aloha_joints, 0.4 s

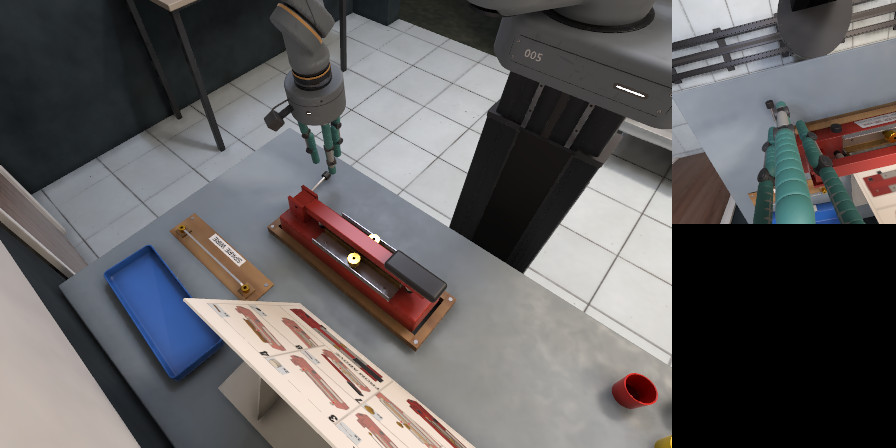R joints 33 22 58 131 48 -8 52, 309 -298 91, -11 1 -99, -49 87 6, 39. Torso joints 901. Base. Camera 724 129 665, -42 -42 -80, -68 74 -3
[0.574, 0.387, 1.013, 2.280, 0.834, -0.136, 0.903, 0.30, 0.901, 0.000, 0.000, 0.000]

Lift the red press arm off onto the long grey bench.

[0.269, 0.533, 0.858, 2.354, 0.811, -0.047, 1.043, 0.46, 0.901, 0.000, 0.000, 0.000]
